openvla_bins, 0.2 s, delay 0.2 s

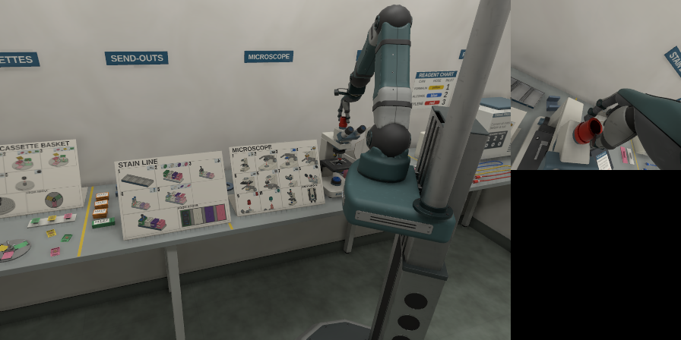R 405 -233 1506, -2 90 45, 7 -44 89, 6, tips 0 31 124, 31 59 126, 7 45 70. Base. Camera 796, 3 -90 -43

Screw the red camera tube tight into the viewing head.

128 128 128 128 128 128 0 130 129 127 126 129 128 128 128 128 128 128 128
